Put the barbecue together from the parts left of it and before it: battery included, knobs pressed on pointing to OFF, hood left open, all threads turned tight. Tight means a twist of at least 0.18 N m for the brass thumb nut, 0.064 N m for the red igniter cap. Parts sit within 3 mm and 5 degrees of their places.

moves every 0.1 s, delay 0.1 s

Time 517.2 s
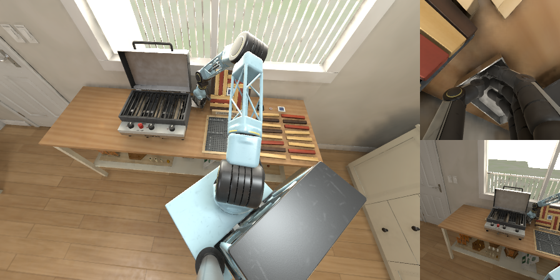C558 R481733479485599508418492444000t500488676i530502676m500508679r470505678e538587403

R497500484501506515500
R497500484503506515500
R496500484503507514500
R495500483503508513500
R496501484503510511500
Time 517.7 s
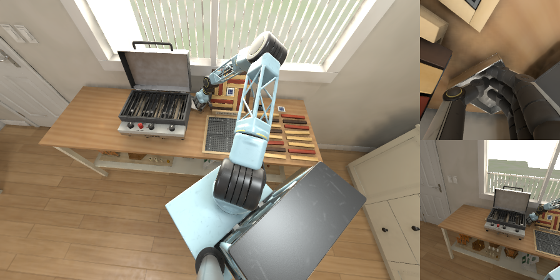C558 R479733471464592515415474454000t500488676i530500675m500508679r470505678e556587399

R495501483503511509500
R494502483503512507500
R495502485503512506500
R495503487502510505500
R496503489501508503500
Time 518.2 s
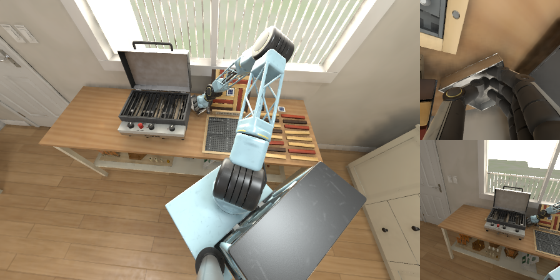C558 R477732464457586528411465471000t500488676i530501675m500508679r470505678e555580396

R498503493501505502500
R497503496
hold
hold
R501494502
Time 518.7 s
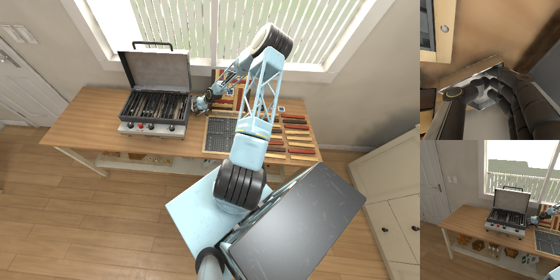C558 R476732462457585530410463475000t500488676i530501675m500508679r470505678e554578396

R504485504m500498499
R505477504501498499500t500500499i500505502m500500499r500503500
R504477501500495497500t500496499i500509501m500505499r500508500
R504485499500489495500t500494500i500511501m500508499r500511500
R504494499500484493500i500509500m500507500
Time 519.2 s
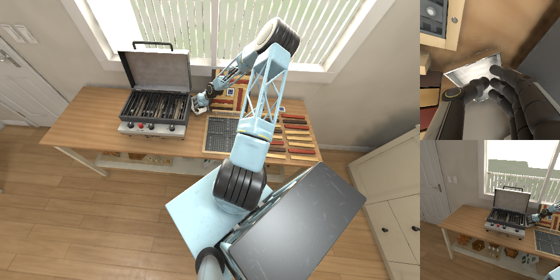C558 R479723463458587527411467467004t500485675i530511678m500512678r470511678e558573393

R506499497500479491500
R505499496500475489500t500498500
R505499495500472488500
R506499495500471488500t500499500
R506499494500471488500
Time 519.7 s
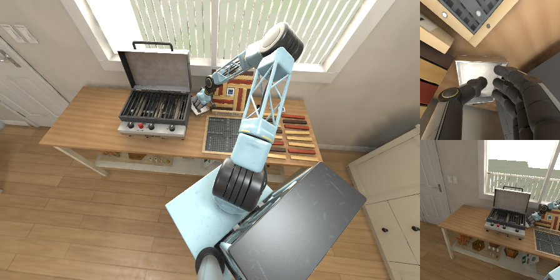C558 R482723460467594509430483430011t500482676i530516678m500516678r470516678e562578393

R505499494500471488500t500498500i500502500m500502500r500502500
R504500495501470489500t500496500i500504500m500504500r500504500
R503501496502470492500m500504500r500504500
R503502498503469495500
R503502499503469497500
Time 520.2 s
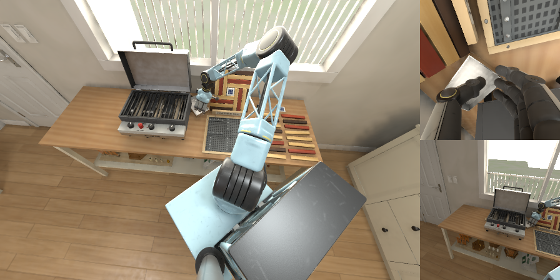C558 R485723458481598498476493403019t500478676i530520678m500520678r470520678e560582395

R504503500503469498500
R504502500504469498500e510515502
R503503499503470499500e509515502
R502503500503471499500
R502502500503475499500
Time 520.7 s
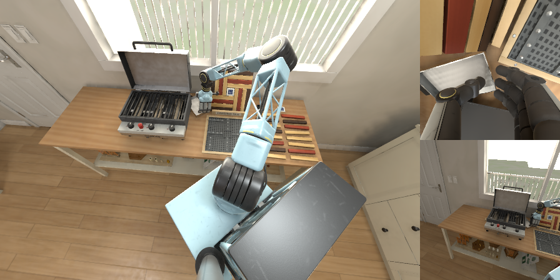C558 R486725458486599494532498405020t500478676i530520678m500520678r470520678e564590397

R503501500503480498500
R503501499502485499500
R501501500501489499500
hold
R499500500
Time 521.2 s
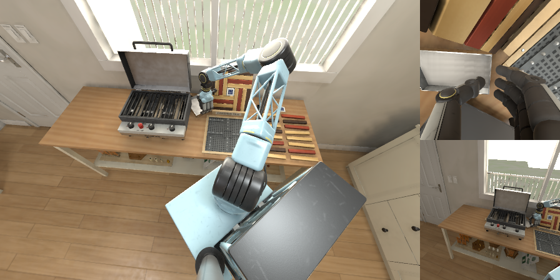C558 R488725458490599493555500416020t500478676i530520678m500520678r470520678e564591397

R500500499500500500500
hold
R500501500
R499507501500501500500
R500514502501502499500e498508503
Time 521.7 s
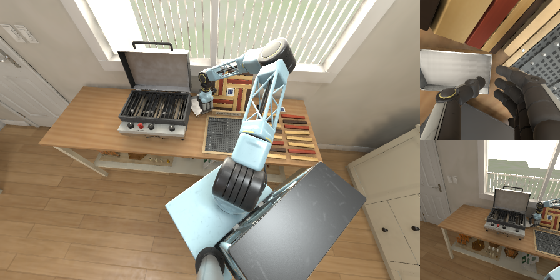C558 R488726458490599494554500416020t500478676i530520678m500520678r470520678e564592398

R500516501
R500514500
R500511500
R500510500
R500507500
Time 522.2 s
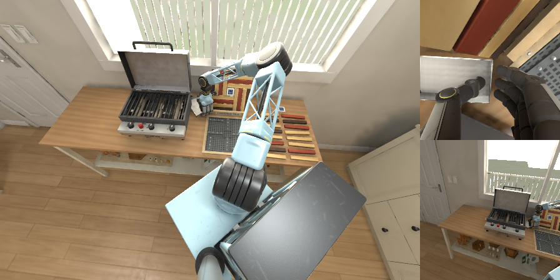C558 R488733458491599494553500415020t500478676i530520678m500520678r470520678e563596399

hold
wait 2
Rt500503500i500497500m500496500r500497500
Rt500505500i500496500m500495500r500495500
Ri500496500m500495500
Rt500504500i500496500m500495500r500495500
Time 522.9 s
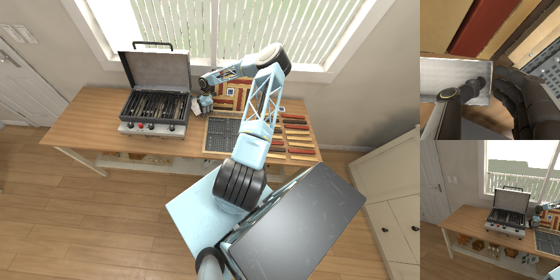C558 R488734458491599495553500415013t500481676i530518678m500517678r470517678e563597399

Rt500504500i500496500m500495500r500495500
Rt500504500i500496500m500495500r500495500
Rt500504500i500496500m500495500r500495500
Rt500504500i500496500m500500499r500495500
Rt500504500i500495500m500501500r500495500
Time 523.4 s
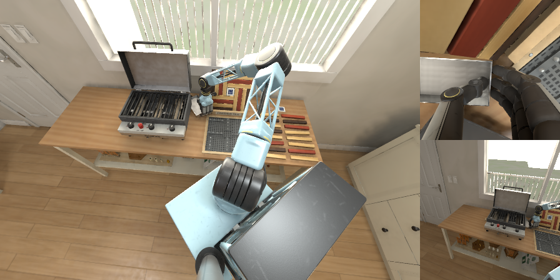C558 R488734458491599494553500415002t500486676i530512678m500511678r470511678e563597399

Rt500499500i500495500r500500499
Rt500503499i500499500m500497500r500498499
Rt500509496i500497498m500494498r500495498
Rt500514493i500495497m500492497r500492497
Rt500514493i500494497
Rt500514494m500493497r500492497
Ri500494497
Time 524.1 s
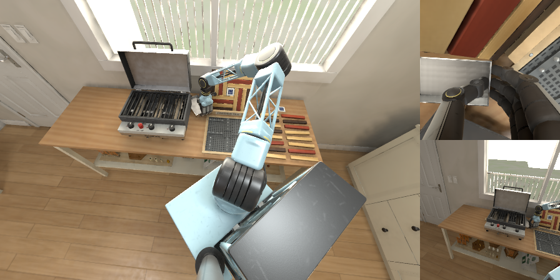C558 R488734458491599494553500415000t500488675i530510678m500509678r470509678e563597399

hold
hold
R498498505500504500500
R496497510500508500500
R494497510500511500500
R494499506500512500500
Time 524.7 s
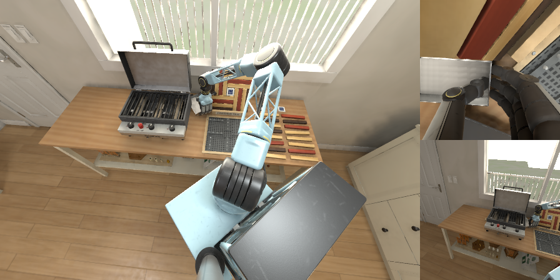C558 R486733461490599495545500411000t500488675i530510677m500509678r470509678e561597400

R495499504500512500500
R495499503500512500500
R495499501500513500500
R496499499501513500500e495494500
R497499497501512499500
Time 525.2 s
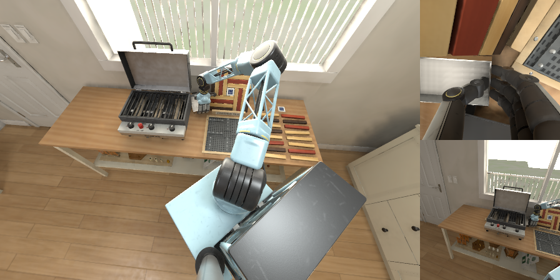C558 R484733462489599498524500403000t500488675i530510677m500509678r470509678e557594401

R497499495500512500500
R495499493500512500500
R495500492500512500500
R496499492500511500500
R497499492499509500500
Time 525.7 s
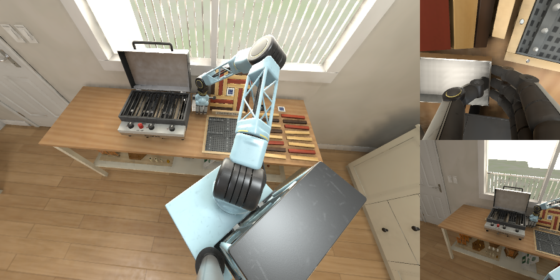C558 R482733459489599500502501400000t500488675i530510677m500509678r470509678e554589400

R498499495500505500500
hold
R500500500
hold
R500500499
R499499493500502500500
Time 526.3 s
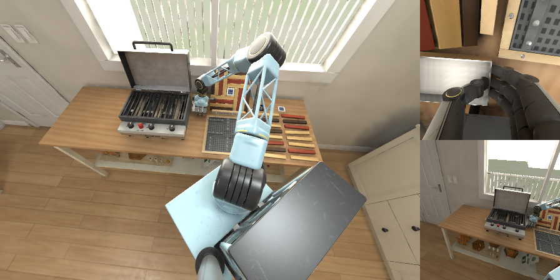C558 R481733458489599501498500400000t500488675i530510677m500509678r470509678e553588400

R498499487500503500500
R497499484500503500500
R496499482
R496499478500502500500e498490497
R497499474e497487496
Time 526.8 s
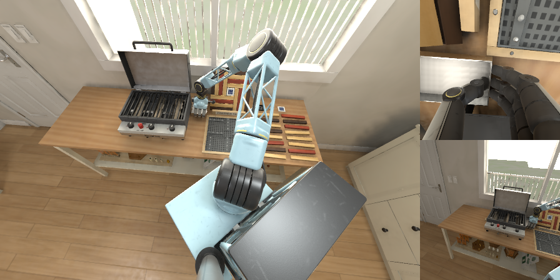C558 R480733450489599501494500400000t500488675i530510677m500509678r470509678e552583398

R497499470499501500500e494485496
R496500468499501500500e492483495
R496500465e491483495
R497500462e489482494
R496499461e486481494
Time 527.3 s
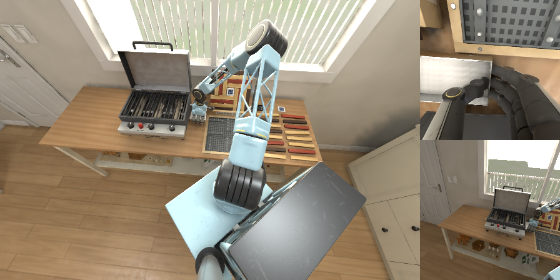C558 R478733434489599501492500400000t500488675i530510677m500509678r470508678e547574396

R495500461e483482494
R496499461e481482494
R496500461e478482494
R496500461e475482494
R496500461e471481493
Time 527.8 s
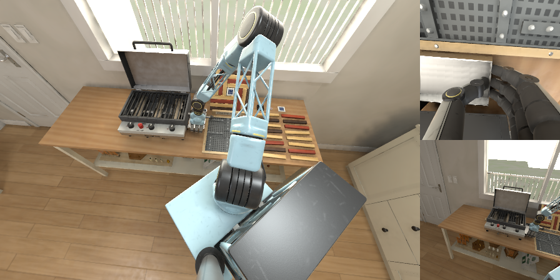C558 R475733413489599501492500400000t500488675i530510677m500509678r470508678e535563392

R496499461499501499500e468482493
R496500460e466484492
R496500461e469487493
R496500462e484495496
R497500462
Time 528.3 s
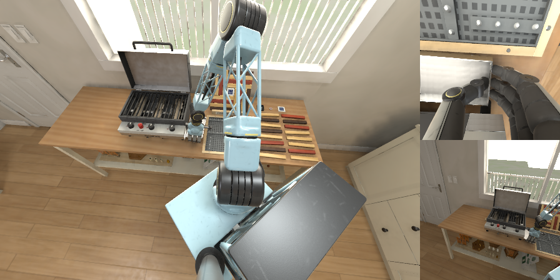C558 R474733393490599501491500400000t500488675i530510677m500509678r470508678e521556389

R497501461499500500500
R496500461
R496500463
R497500466500501500500
R497499470
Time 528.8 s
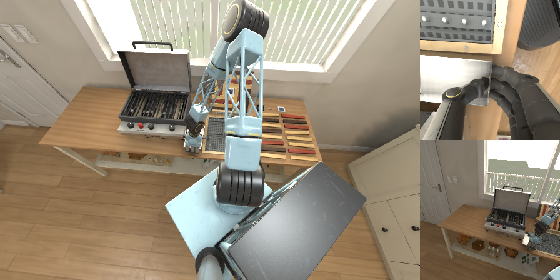C558 R471733374490599501491500400000t500488675i530510677m500509678r470508678e528562393

R497500472
R497500473
R497500474
R497500477500501500500
R498500485
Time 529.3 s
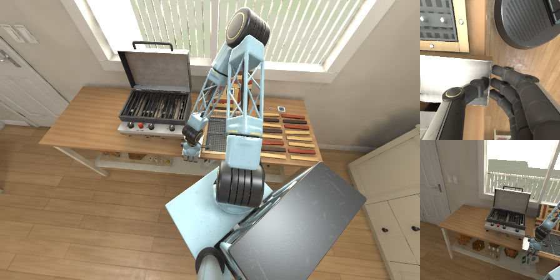C558 R470733359489599501490500401000t500488675i530510677m500509678r470508678e530570397

hold
hold
hold
R496499494500501500500
R491499489500503500500
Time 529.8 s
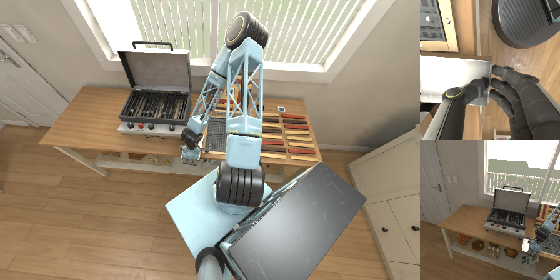C558 R469733356489599501488500401000t500488675i530510677m500509678r470508678e529571397

R487499487500505500500
R486500489500508500500
R484499491500510500500
R481499492499511500500
R478499495500512500500e488515507
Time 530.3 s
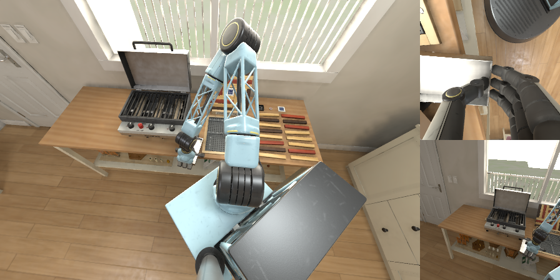C558 R460733351490599503474500403000t500488675i530510677m500509678r470508678e524577401

R476500497500514500500
R474500499500516500500
R472499501500518500500
R473499503500519500500
R473499506500519500500
